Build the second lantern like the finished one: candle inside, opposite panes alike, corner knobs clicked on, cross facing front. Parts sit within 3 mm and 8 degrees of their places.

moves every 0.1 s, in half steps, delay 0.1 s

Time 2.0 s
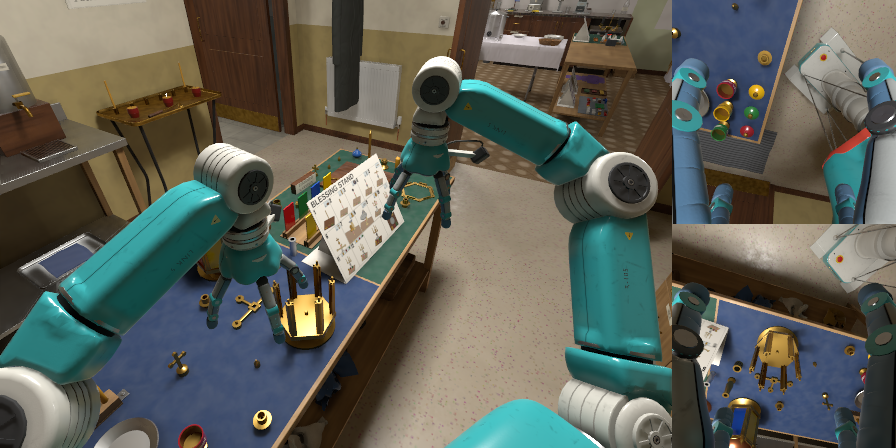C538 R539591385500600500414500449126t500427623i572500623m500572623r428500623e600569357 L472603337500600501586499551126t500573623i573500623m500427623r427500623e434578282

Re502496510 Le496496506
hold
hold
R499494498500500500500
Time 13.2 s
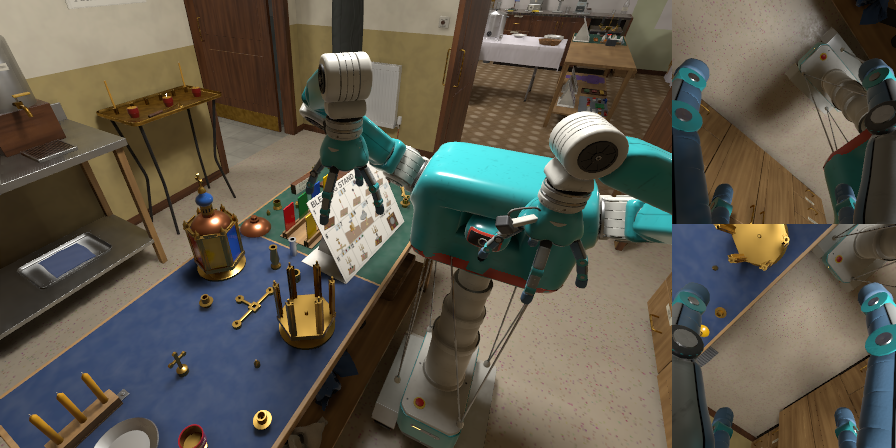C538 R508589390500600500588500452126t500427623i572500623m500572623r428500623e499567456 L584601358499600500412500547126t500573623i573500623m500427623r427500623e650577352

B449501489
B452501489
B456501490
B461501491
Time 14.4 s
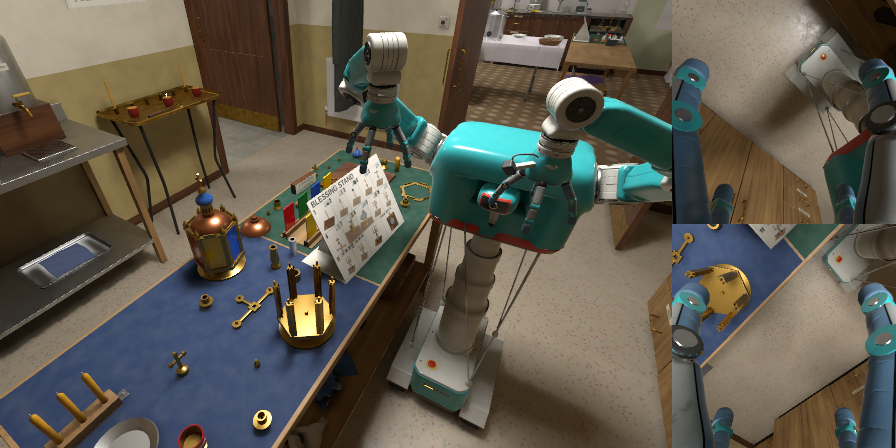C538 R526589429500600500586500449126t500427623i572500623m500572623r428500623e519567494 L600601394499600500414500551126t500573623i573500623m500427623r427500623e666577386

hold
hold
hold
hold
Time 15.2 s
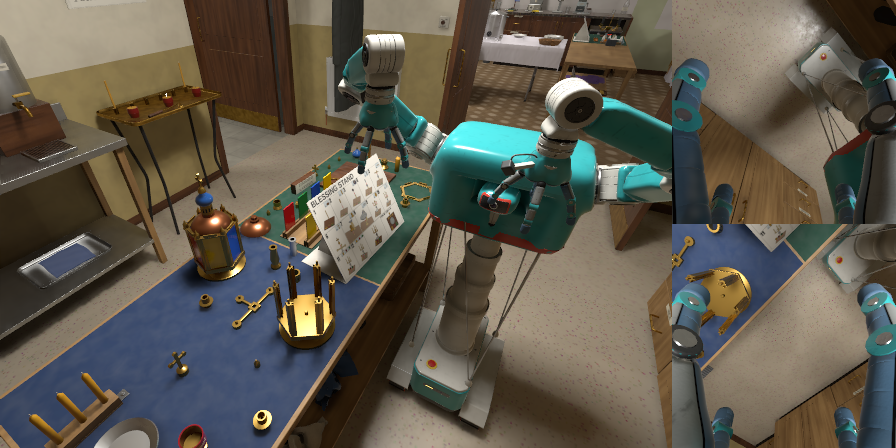C538 R523591433500600500586500449125t500431624i569500624m500569624r431500624e518566500 L600601394499600500414499551126t500573623i573500623m500427623r427500623e666577386

R459542572t500510499i489500499m500489499r511500499
R451550579500498500500t500507499i490500499m500490499r510500499
R447554580500496500500t500506500i489500500m500489500r511500500
R448554582t500505500i488500500m500488500r512500500
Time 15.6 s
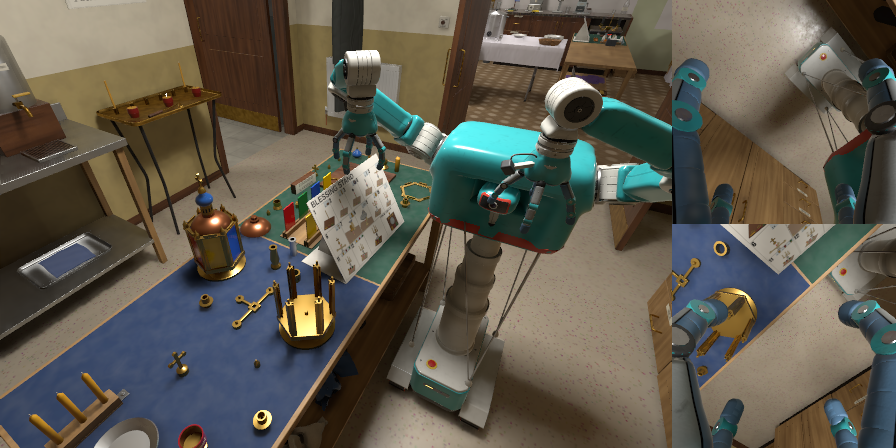C538 R514601446500600500587500450101t500442623i556500623m500556623r444500623e511571512 L600601394499600500414500551126t500573623i573500623m500427623r427500623e666577386

R449552584500498500500t500506500i488500500m500488500r512500500
R449552584500498500500t500507500i488500500m500488500r512500500
R448554582t500508500i488500500m500488500r512500500
R448554582500498500500t500509500i488500500m500488500r512500500
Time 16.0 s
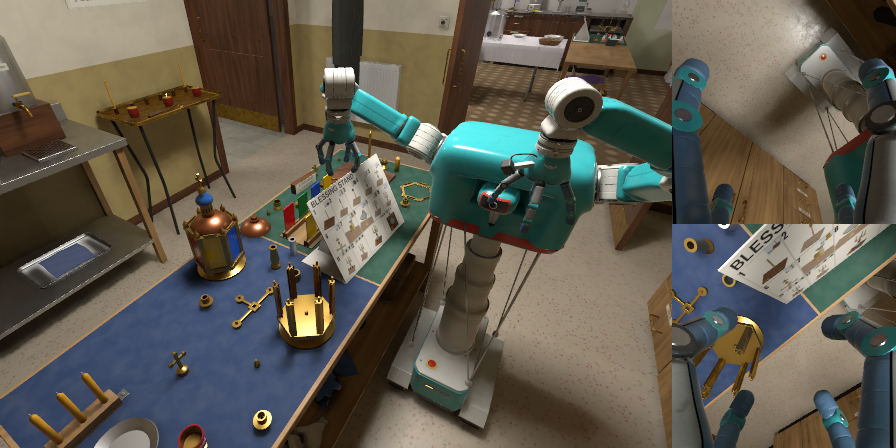C538 R501615466500600499588500452076t500451623i541500623m500541623r459500623e506585535 L600601394499600500414499551126t500573623i573500623m500427623r427500623e666577386

R450552581500496500500t500509500i489500500m500489500r511500500
R450552581t500511500i495500500m500495500r505500500
R448554582503498501500t500512500i496500500m500496500r504500500
R448554582503498501500t500503500
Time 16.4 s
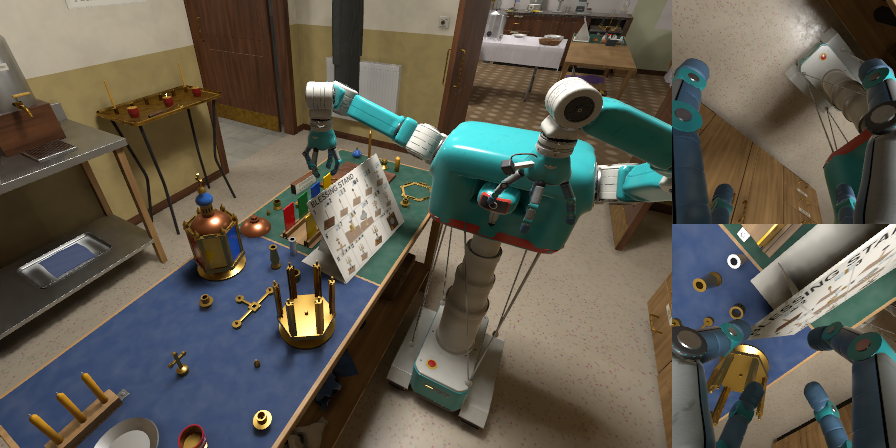C538 R489627484500600500589500454055t500464623i532500623m500532623r468500623e508595551 L600601394499600500414499551126t500573623i573500623m500427623r427500623e666577386

R450552581500496500500t500508498i484500495m500484495r516500495
R448554582t500503500i499500500m500499500r501500500
R448554582500498500500t500509498i489500497m500489497r511500497e525534548
R448554582t500518493i480500490m500480490r520500490
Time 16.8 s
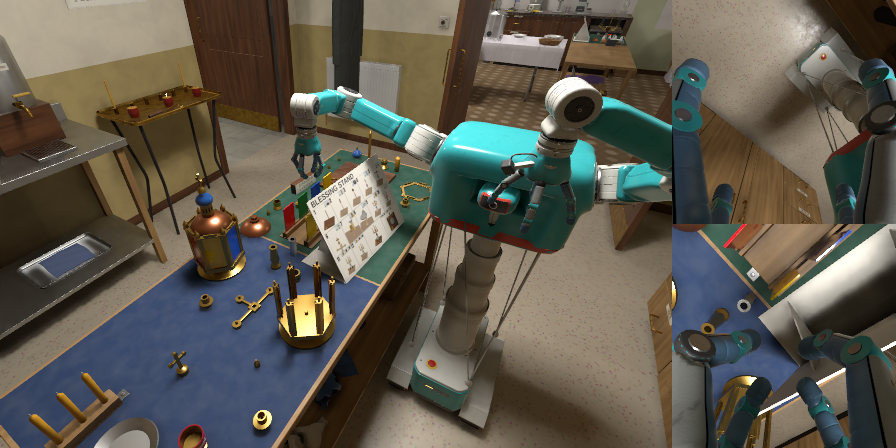C538 R479638499500600500589499455042t500469622i524500622m500524622r476500622e512600560 L600601394499600500414499551126t500573623i573500623m500427623r427500623e666577386

R450552581501498502500t500500501i505500502m500505502r495500502
R450554581501498502500i512500504m500512504r488500504
R450552581500496500500
R448552582e513514517
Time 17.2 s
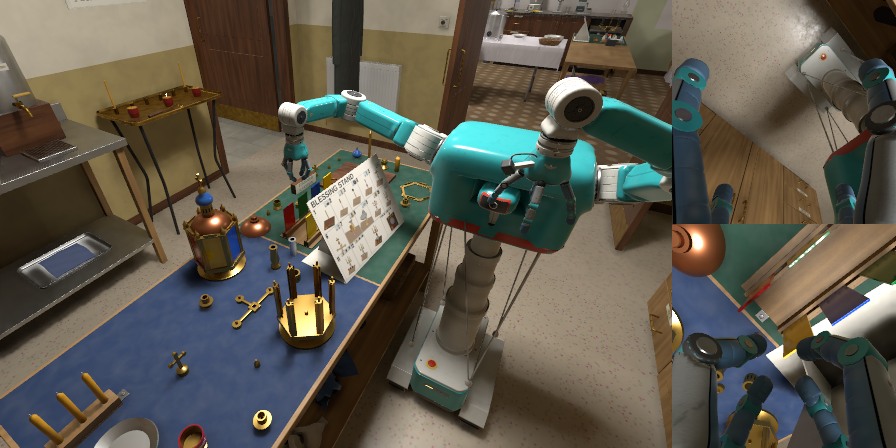C538 R466651519500600499590499457042t500471623i527500623m500527623r473500623e517606569 L600601394499600500414499551126t500573623i573500623m500427623r427500623e666577386

R448554582501498502500i503500500e506516510
R449554580501498502500m500501500r499500500
R449554580500498500500
R449554580500498500500
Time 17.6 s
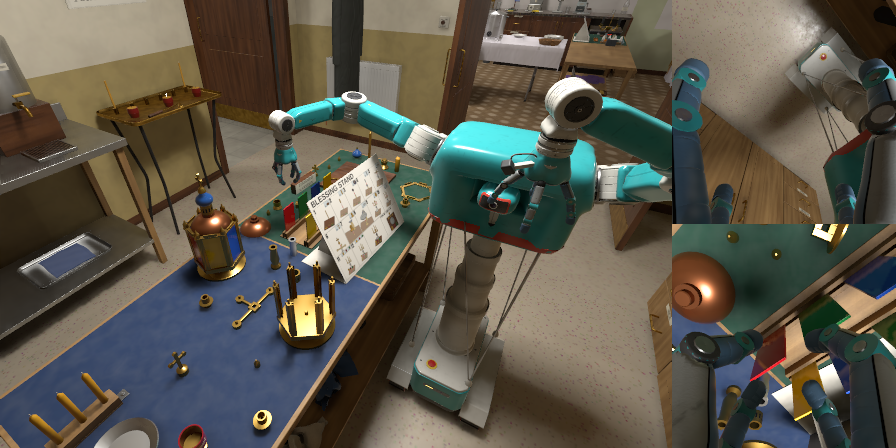C538 R455662534500600500591499459046t500470623i529500623m500529623r471500623e518608571 L600601394499600500414499551126t500573623i573500623m500427623r427500623e666577386

R448556578501496502500
R450560577500496500500
R454560571e463480448
R465554559501498502500e460480440
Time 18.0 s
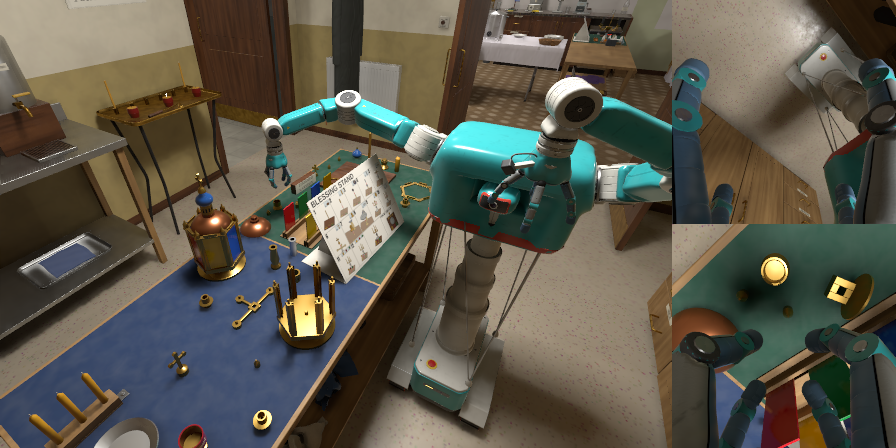C538 R443677552501600499592498461046t500470623i530500623m500529623r471500623e512604562 L600601394499600500414499551126t500573623i573500623m500427623r427500623e666577386

R474546544e460490440
R479542534
R481540524499500503500
R489538515
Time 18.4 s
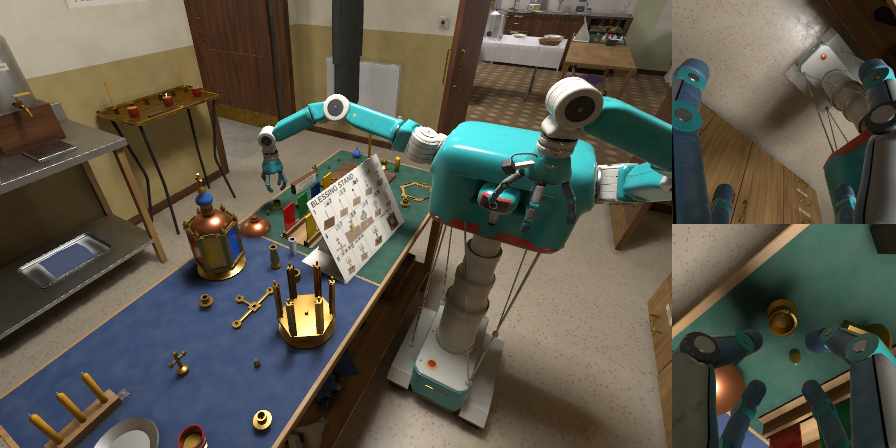C538 R438687560500600500592500462046t500470623i530500623m500529623r471500623e503605549 L600601394499600500414499551126t500573623i573500623m500427623r427500623e666577386

R497524508
hold
R502498499
hold
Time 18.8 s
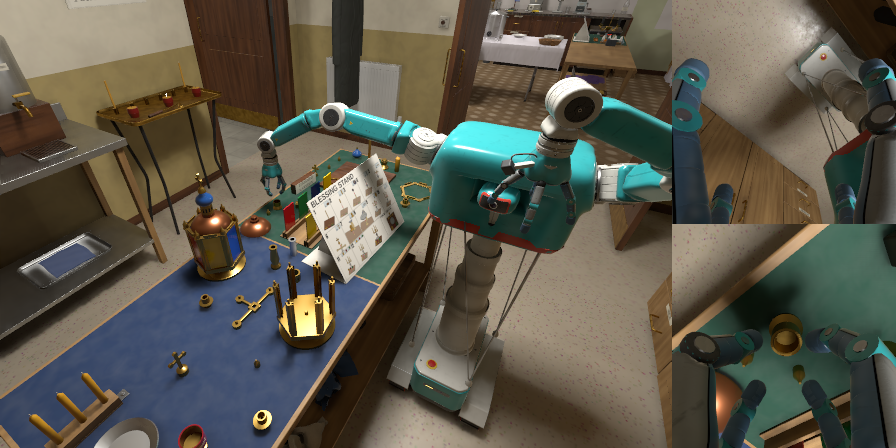C538 R437691561500600500592500462046t500470623i530500623m500529623r471500623e502608547 L600601394499600500414500551126t500573623i573500623m500427623r427500623e666577386

hold
hold
hold
R503496503
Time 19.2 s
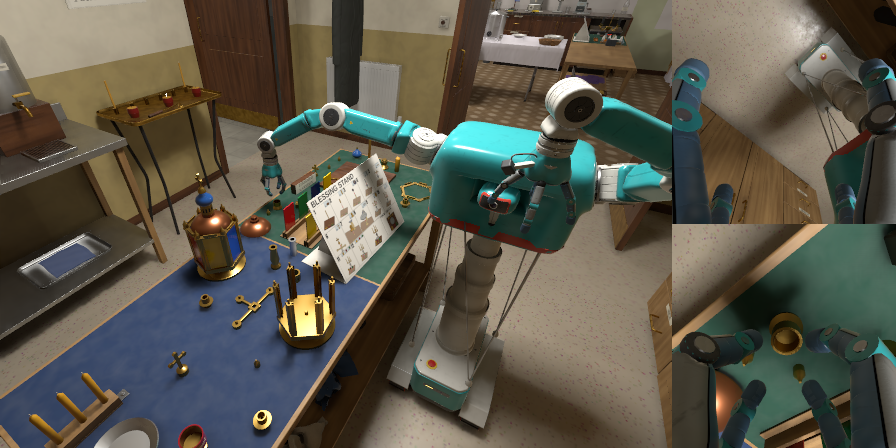C538 R437691561500600500592500461046t500470623i530500623m500529623r471500623e502607547 L600601394499600500414500551126t500573623i573500623m500427623r427500623e666577386

hold
hold
hold
R500510496e499508503
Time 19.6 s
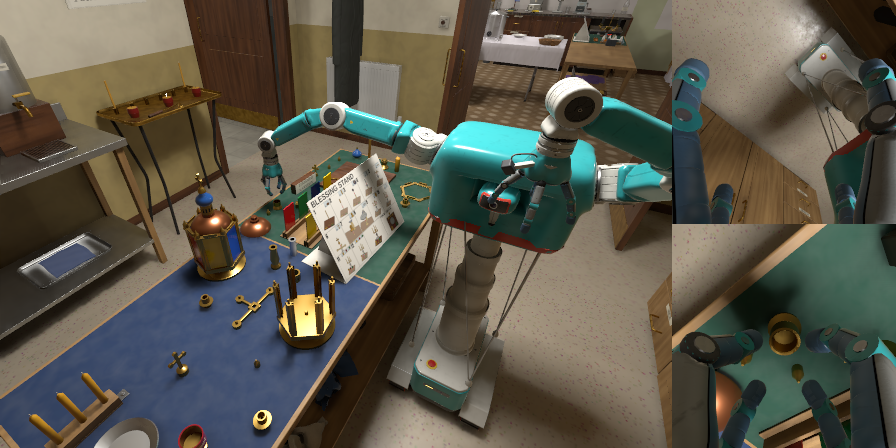C538 R437691561500600500592500461046t500470623i530500623m500529623r471500623e502607548 L600601394499600500414500551126t500573623i573500623m500427623r427500623e666577386

R502526493e496516500
R503540497e491524493
R500546496e489530487
R501538497e490526491
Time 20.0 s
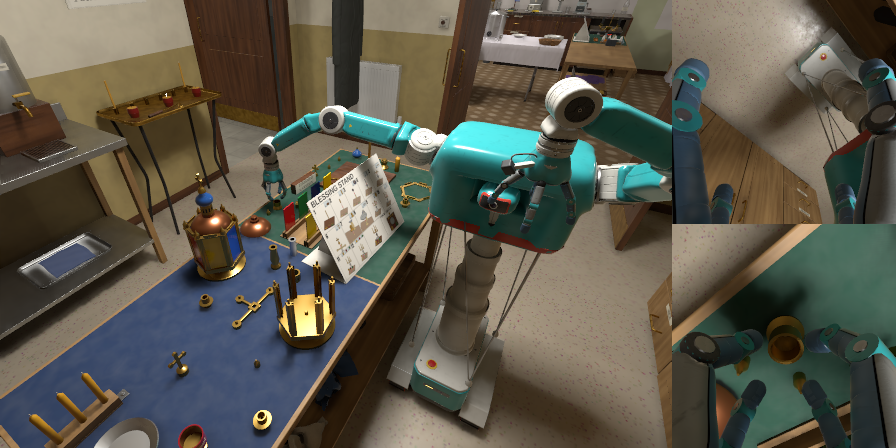C538 R438698560500600500592500461046t500470623i530500623m500529623r471500623e501610547 L600601394499600500414500551126t500573623i573500623m500427623r427500623e666577386

R503526501e492520495
R501518502e494518496
R500514500e497514497
R500508500e500508500
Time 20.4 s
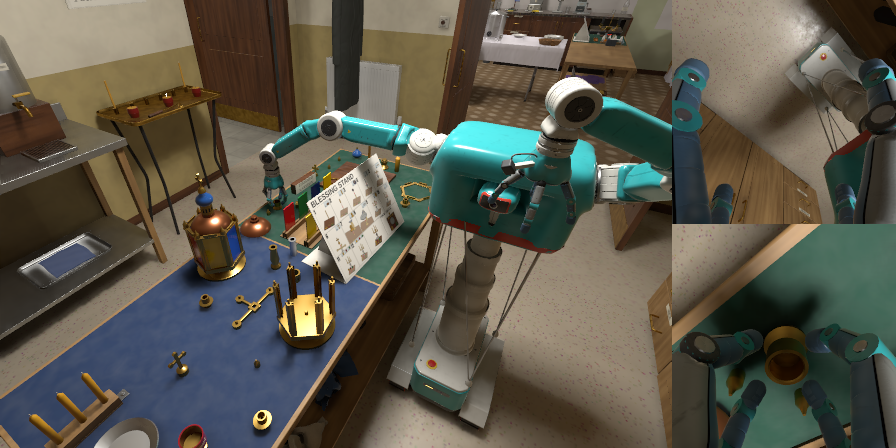C538 R438704560500600500592500461046t500470623i530500623m500529623r471500623e500616545 L600601394499600500414500551126t500573623i573500623m500427623r427500623e666577386

hold
hold
hold
R503498501t500505500i496500500m500495500r505500500
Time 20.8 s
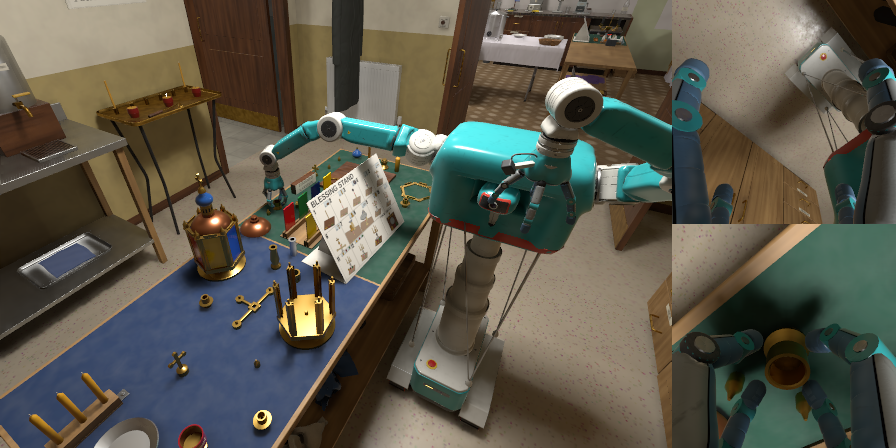C538 R438705560500600500592500461046t500470623i530500623m500529623r471500623e500616545 L600601394499600500414500551126t500573623i573500623m500427623r427500623e666577386

R503500503i495500500
R503498503500498500500t500506500m500495500r505500500
Rt500506500i495500500m500494500r506500500
R500498500t500505500i495500500m500494500r506500500
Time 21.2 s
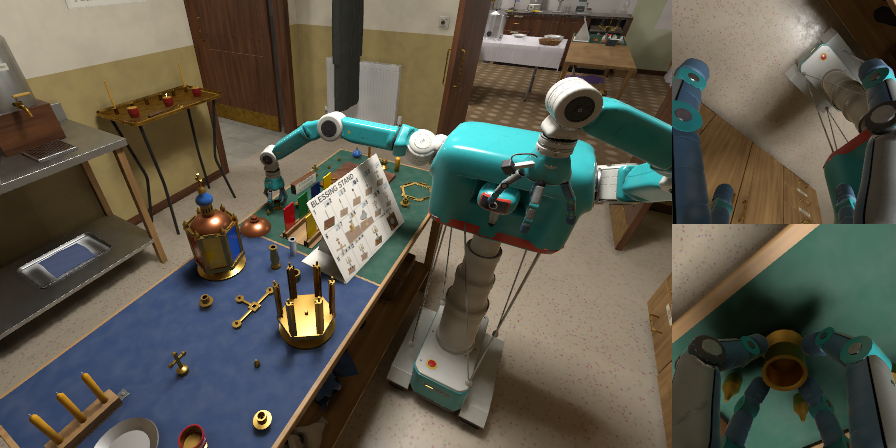C538 R438705560500600500593500462036t500476623i525500623m500525623r475500623e500616546 L600601394499600500414500551126t500573623i573500623m500427623r427500623e666577386

Rt500505500i495500500m500494500r506500500
Rt500506500i495500500m500497500r506500500
Rt500501499i499500500m500498499r502500499
Rt500507496i490500496m500488495r511500495
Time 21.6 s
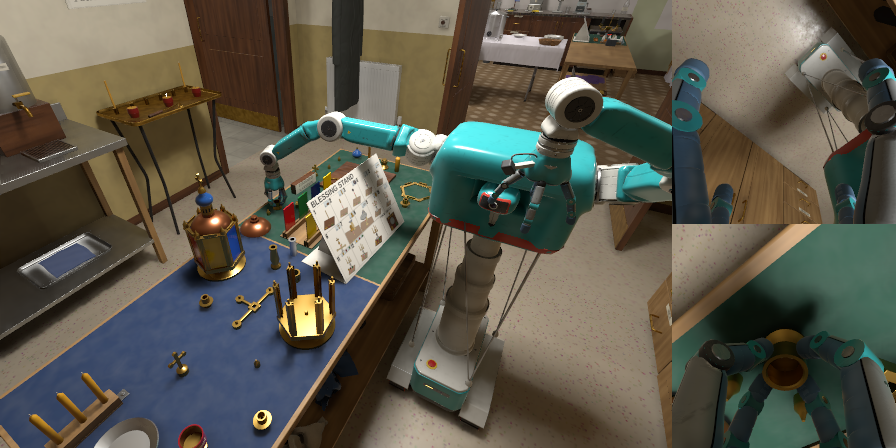C538 R438705560500600500593500462028t500480624i522500624m500522624r480500624e500616546 L600601394499600500414500551126t500573623i573500623m500427623r427500623e666577386

Rt500513492i481500490m500479489r519500489
Rt500518490i475500486m500474485r525500485
R501496502t500517492i477500487r524500487
R501486502t500516492m500475486
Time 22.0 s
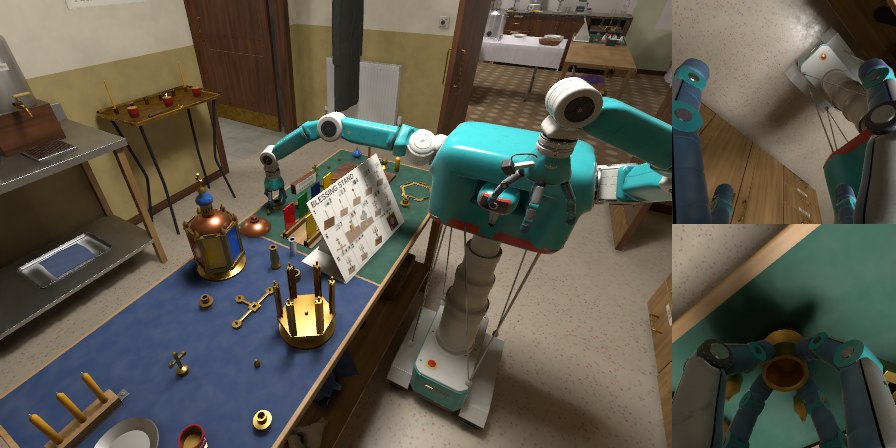C538 R438705560500600500593500462025t500481622i520500623m500520623r481500622e500616546 L600601394499600500414500551126t500573623i573500623m500427623r427500623e666577386

R503474501
R502456499e512472519
R501440497e516466526
R501424487502498499500e522458528
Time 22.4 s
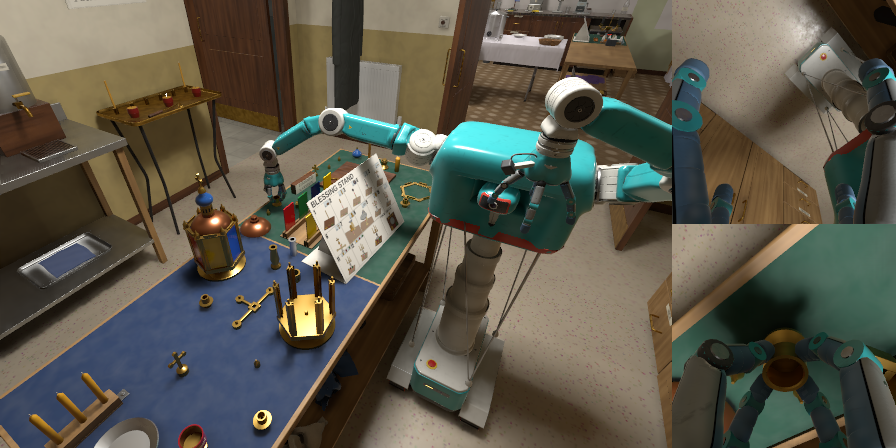C538 R438697560500600500593500462025t500481623i520500622m500520623r481500623e502610549 L600601394499600500414500551126t500573623i573500623m500427623r427500623e666577386

R500412468500494500500 L501498502
R500416444500490500500
R502432426500486500500
R502450411500484500500
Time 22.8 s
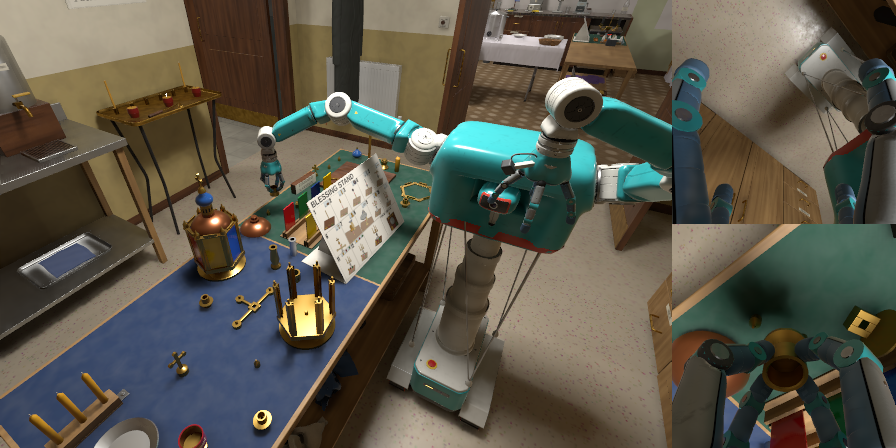C538 R438680548500600500595500469025t500481623i520500622m500520623r481500623e507602554 L600601394499600500414500551126t500573623i573500623m500427623r427500623e666576386

R501464403500482500500
R501476397500480500500
R501486397500480500500
R504490398500482500500
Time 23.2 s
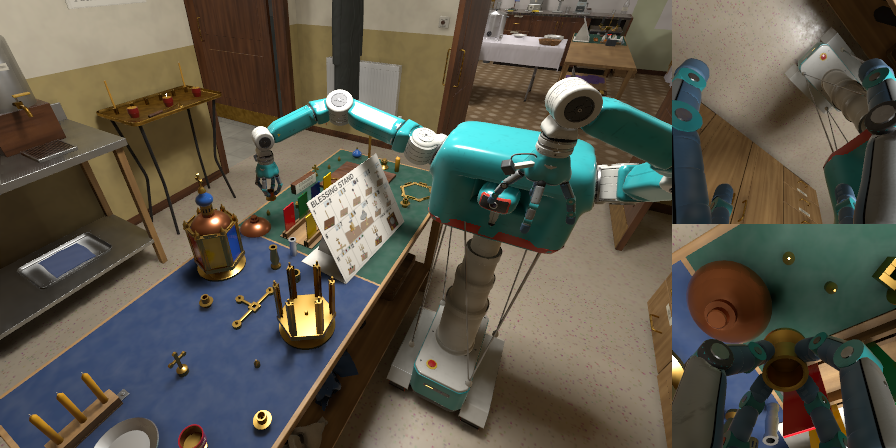C538 R439675529500600500598501481025t500481623i520500622m500520623r481500623e506602552 L600601394499600500414500551126t500573623i573500623m500427623r427500623e666576386

R507490396500482500500
R511490395500480500500
R516490395500480500500
R521490398500480500500
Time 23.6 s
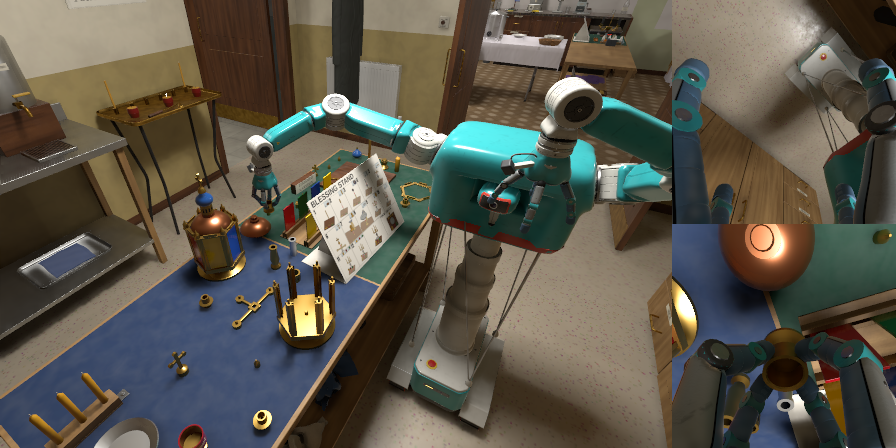C538 R441673506500600501600501496025t500481623i520500622m500520623r481500623e502603544 L600601394499600500414500551126t500573623i573500623m500427623r427500623e666576386

R526490400500480500500
R531490402500480500500e486496452
R535490401500480500500
R543490404500480500500
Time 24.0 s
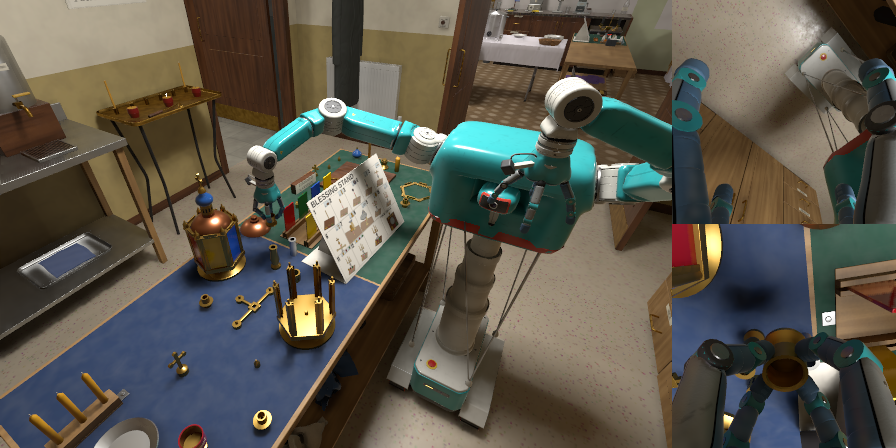C538 R448671481499600501599500512025t500481623i520500622m500520623r481500623e498603532 L600601394499600500414500551126t500573623i573500623m500427623r427500623e666576386

R548492409500480500500
R555490410500480500500
R559490415500482500500
R560490423500484500500
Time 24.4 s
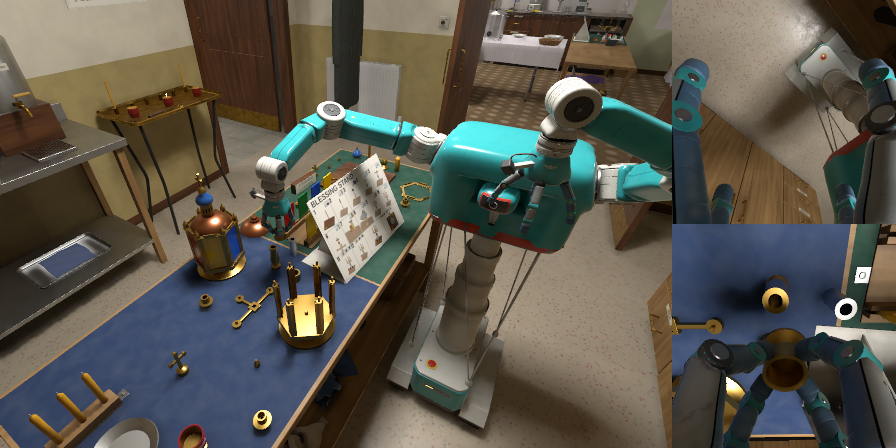C538 R460670462499600502596500527025t500481623i520500622m500520623r481500623e497603523 L600601394499600500414500551126t500573623i573500623m500427623r427500623e666576386

R558490435500484500500
R549492453500488500500
R534494472499492498500
R518496487e503492490
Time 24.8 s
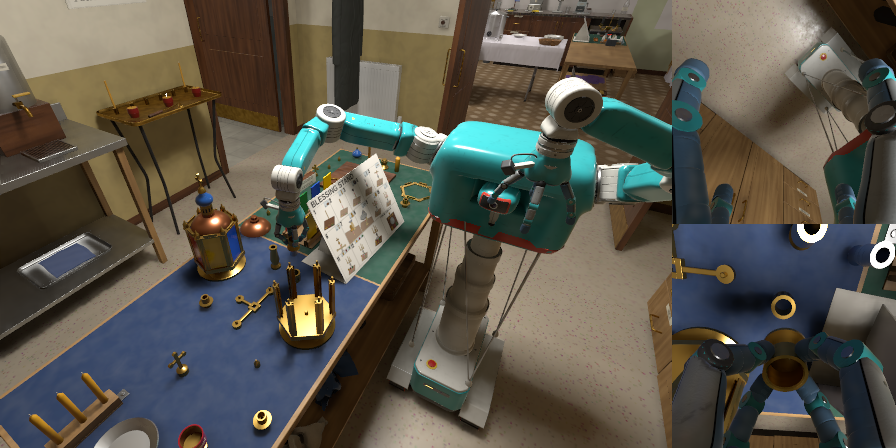C538 R471669451499600502593500536025t500481623i520500622m500520623r481500623e497602517 L600601394499600500414500551126t500573623i573500623m500427623r427500623e666576386

hold
hold
hold
hold
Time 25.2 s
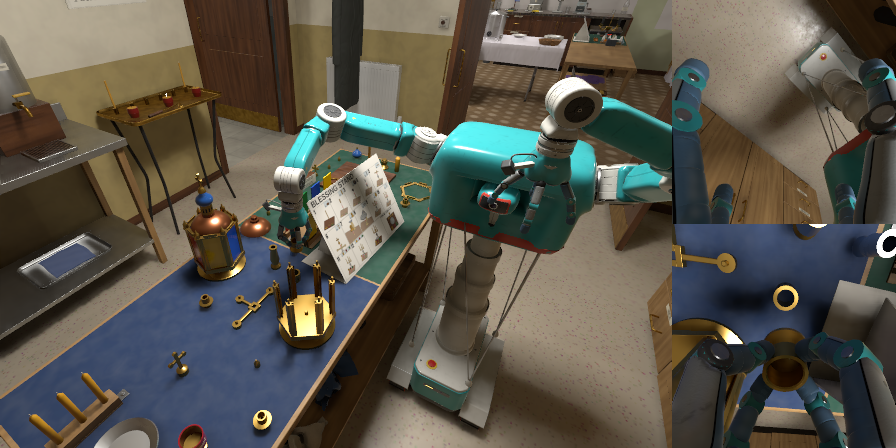C538 R471669450500600502593500536025t500481623i520500622m500520623r481500623e497601516 L600601394499600500414500551126t500573623i573500623m500427623r427500623e666577386

hold
R501492502 L501494502
R501482502e497498503 L501482502e497492497
R501466502499500503500e496492506 L501466504e496480495
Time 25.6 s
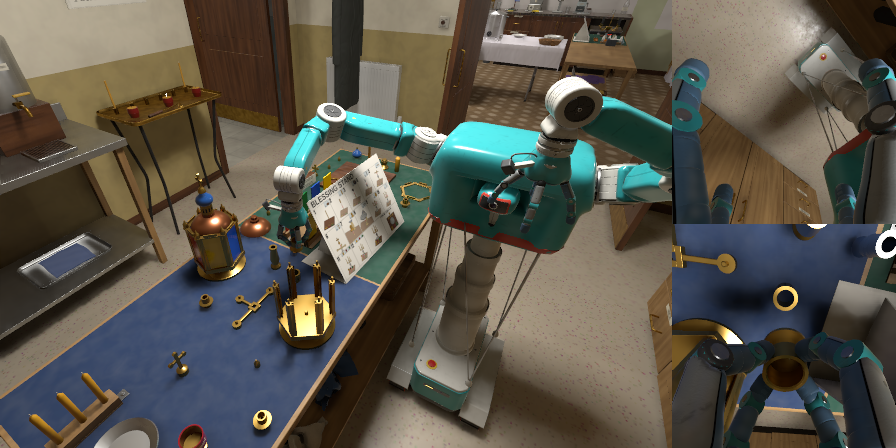C538 R471668450500600501593500536025t500481623i520500622m500520623r481500623e497601517 L600600394499600500414500551126t500573623i573500623m500427623r427500623e666577386

R501454502e496480506 L503454503e497468497
R503444501e497474503 L503446503e496462501
R503444501e498472501 L503446501e495460504
R501452502e498472501 L500452500e496464501
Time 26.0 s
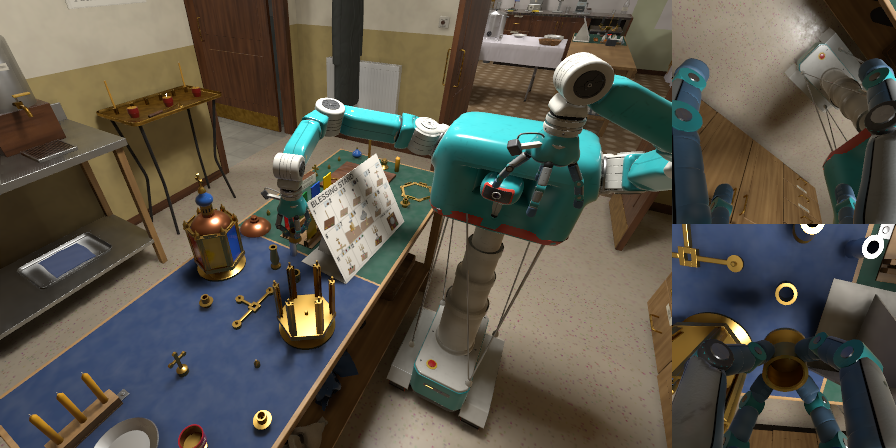C538 R471657450499600501593501536025t500481623i520500622m500520623r481500623e496596518 L600589394499600500414499551126t500573623i573500623m500427623r427500623e665568386

R501454502e497470499 L500456500e496464500
R501458502e499470498 L501458502e499464498
R502458499e499470498 L501458504e499464498
R503454501e499470498 L501454502e497462499
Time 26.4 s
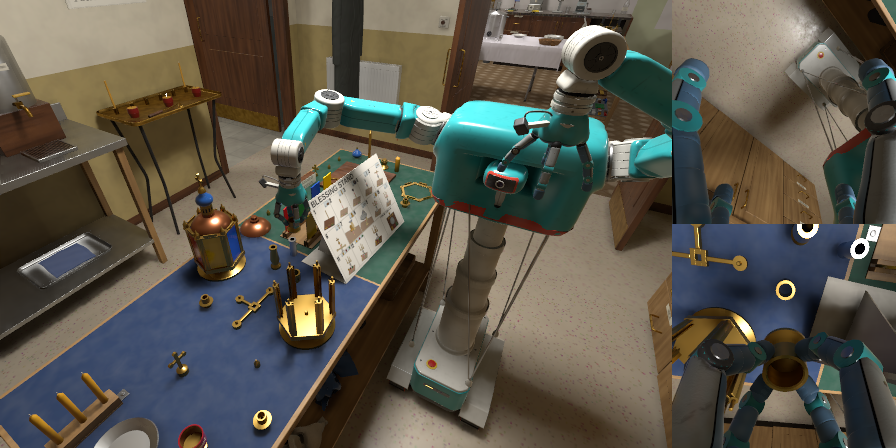C538 R471648450499600501593501536025t500481623i520500622m500520623r481500623e496589518 L600580394499600500414499551126t500573623i573500623m500427623r427500623e664560386

R501454502e498470501 L503456501e497462499
R501462502e497474499 L503464501e500466496
R501478502e497486499 L503476501e502476495
R501490502e497500499
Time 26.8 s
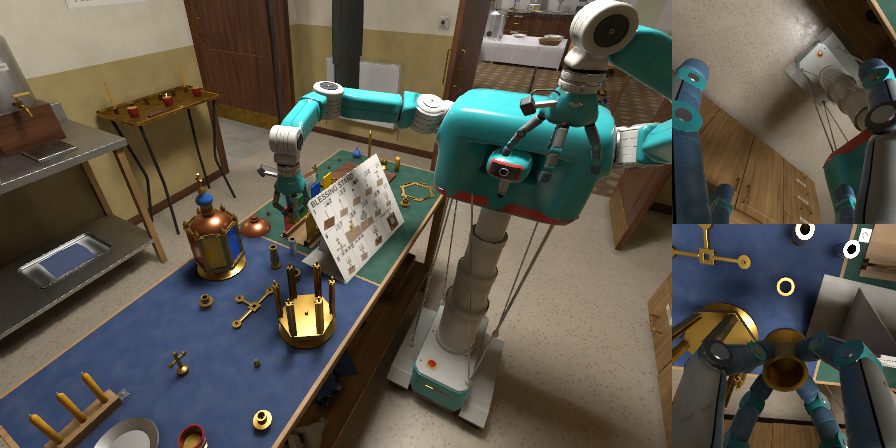C538 R471641450499600501593501536025t500481623i520500622m500520623r481500623e496584519 L600572394499600500414499551126t500573623i573500623m500427623r427500623e664553386

hold
L501498502
R503494501500500500500
hold
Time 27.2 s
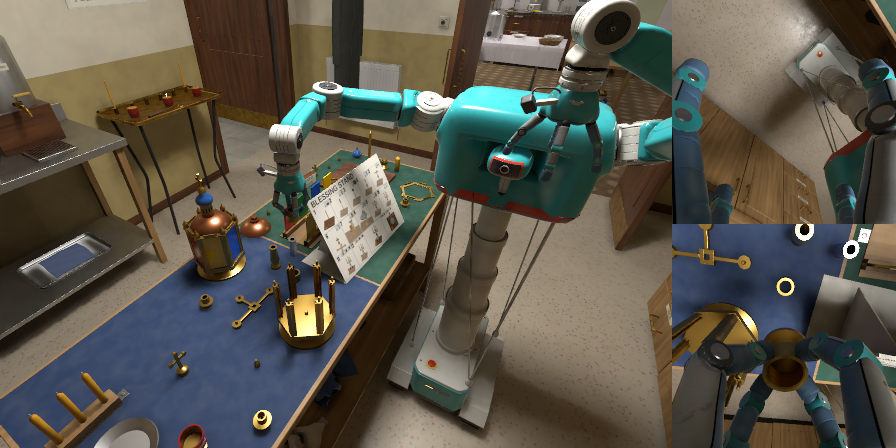C538 R471641450499600501593500536025t500481623i520500622m500520623r481500623e495585519 L600572394499600500414500551126t500573623i573500623m500427623r427500623e664553385

R502496499 B503500499
B513500497
B527500495
B534500498
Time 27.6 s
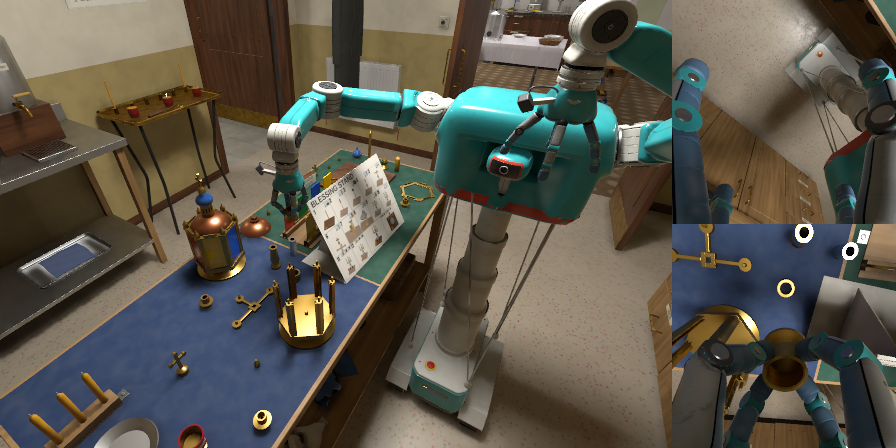C538 R469640450499600501594501534025t500481623i520500622m500520623r481500623e495585518 L597572392499600499415499552126t500573623i573500623m500427623r427500623e661552383

R495502493 B530501501
B518501503
L512490515
hold
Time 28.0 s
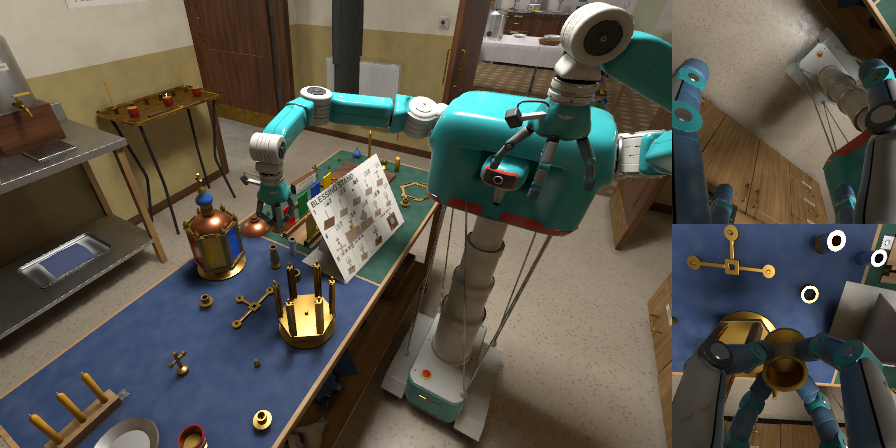C538 R462642440500600502594500534025t500481623i520500622m500520623r481500623e489585510 L590573381500600500415500552126t500573623i573500623m500427623r427500623e654552373

hold
hold
hold
hold
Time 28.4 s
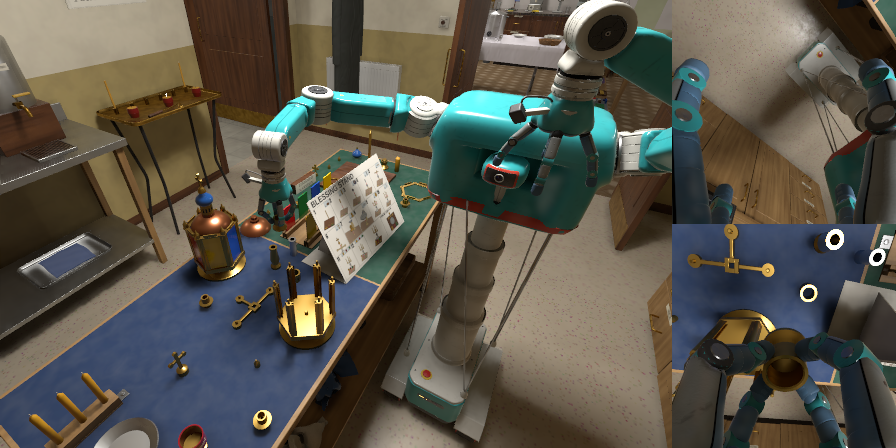C538 R462641440499600502594500535025t500481623i520500622m500520623r481500623e488585508 L590573381499600500415500552126t500573623i573500623m500427623r427500623e655552373

hold
hold
hold
R507502484 B500500500
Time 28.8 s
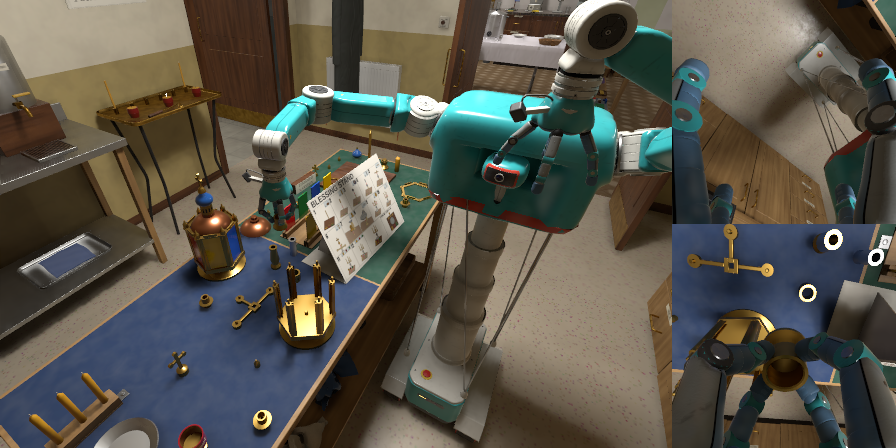C538 R463641441499600501594500535025t500481623i520500622m500520623r481500623e488585508 L591572382499600500415500552126t500573623i573500623m500427623r427500623e655552373

R516506470
R526510451
R532518434
R538524421i477501487m501476487r523501487
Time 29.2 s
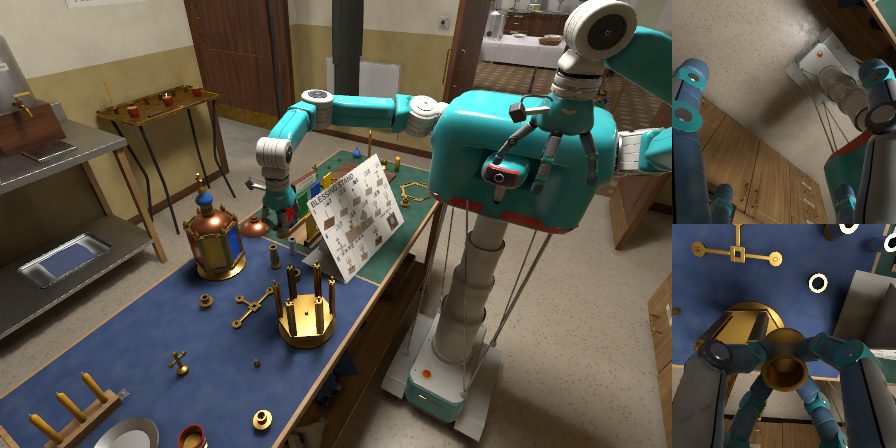C538 R467643433499600501594500535025t500481623i520500622m500520623r481500623e488586503 L591572383499600500415500552126t500573623i573500623m500427623r427500623e654552373

R539526417
R541524418
R540526420
R534536433
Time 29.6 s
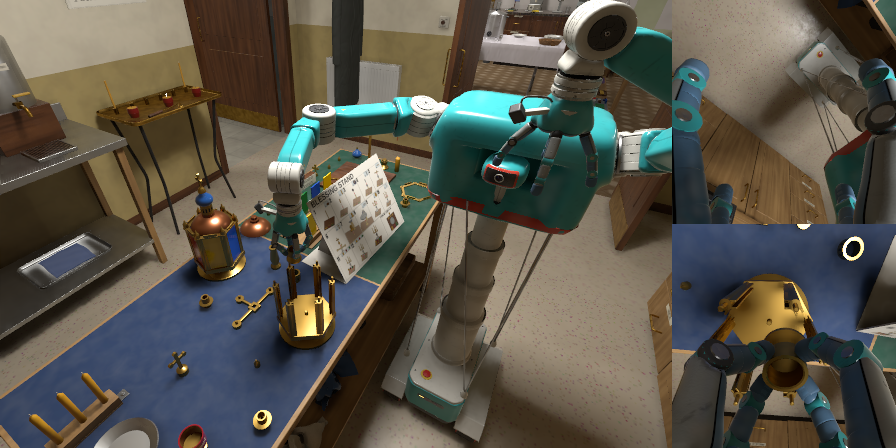C538 R477650412499600501594500535025t500481623i520500622m500520623r481500623e491593483 L591572382499600500415500552126t500573623i573500623m500427623r427500623e654552373

R524546452
R512556476
R506558493497502499500
R503548501
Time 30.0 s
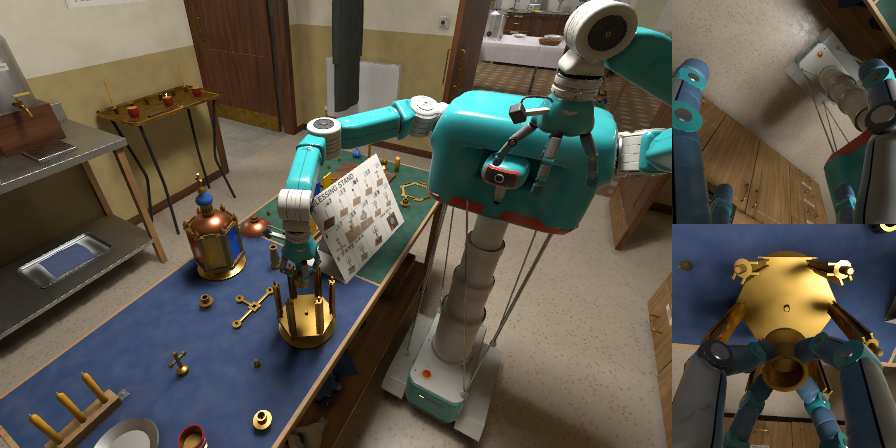C538 R480661406500600502594500534025t500481623i520500622m500520623r481500623e494597476 L591572382499600500415500552126t500573623i573500623m500427623r427500623e654552373

R501534502500500500500
R501516502
hold
R501496502
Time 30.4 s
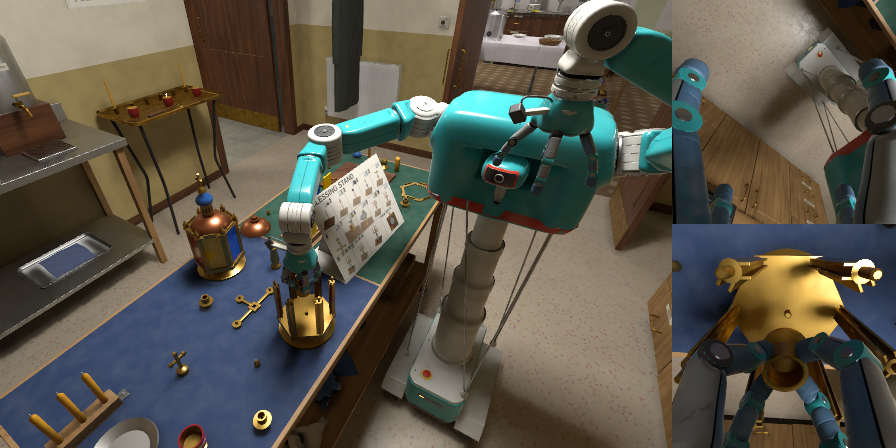C538 R480668405500600501594500534025t500481623i520500622m500520623r481500623e495602475 L591572382499600500415500552126t500573623i573500623m500427623r427500623e654552373

hold
R503500501
R504512505498500501500
R506526510
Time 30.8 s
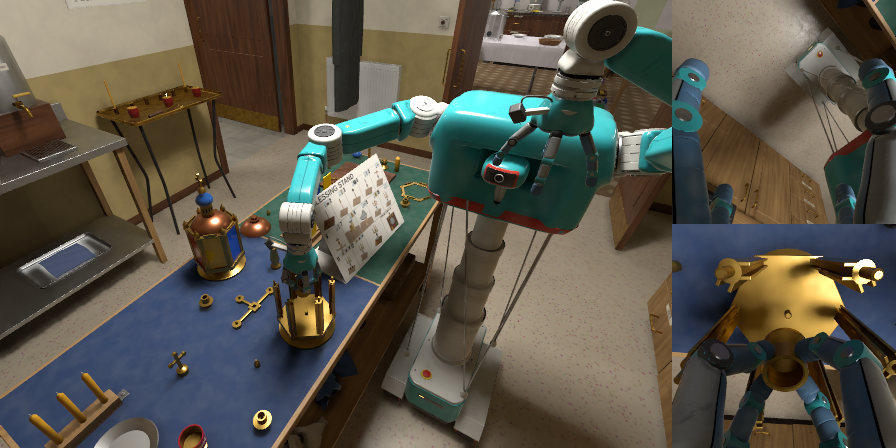C538 R480669406500600501594500534025t500481623i520500622m500520623r481500623e495602476 L591572382499600500415500552126t500573623i573500623m500427623r427500623e654552373

R504542511498500501500
R501550504
R501556502
R502554499
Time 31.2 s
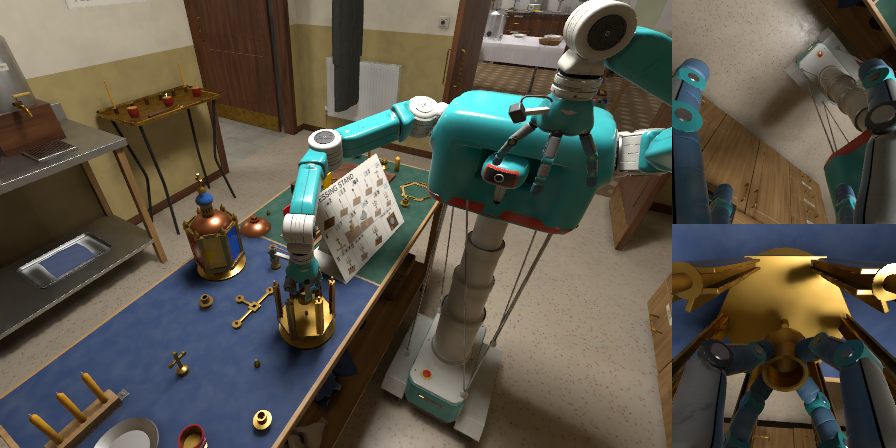C538 R481680407500600500594500534025t500481623i520500622m500520623r481500623e496608476 L591572382499600500415500552126t500573623i573500623m500427623r427500623e654552373

R501544502
R501532504
R501516504
R501502502
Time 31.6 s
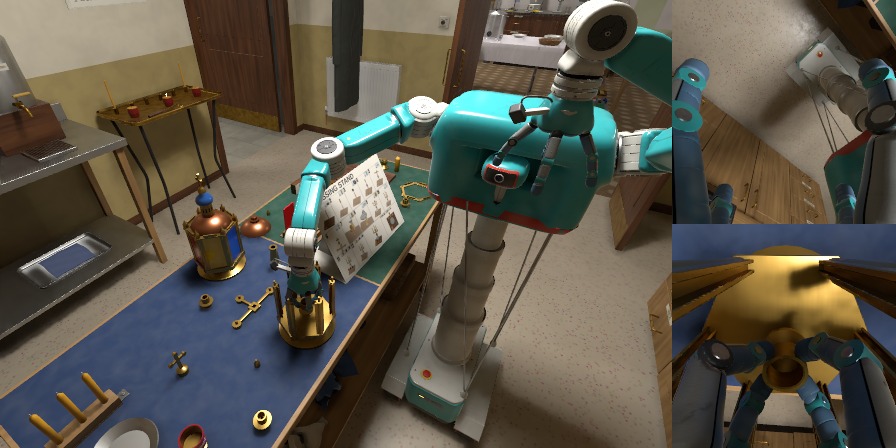C538 R481688407500600500594500534025t500481623i520500622m500520623r481500623e497612474 L591572382499600500415500552126t500573623i573500623m500427623r427500623e655552373

hold
hold
hold
hold
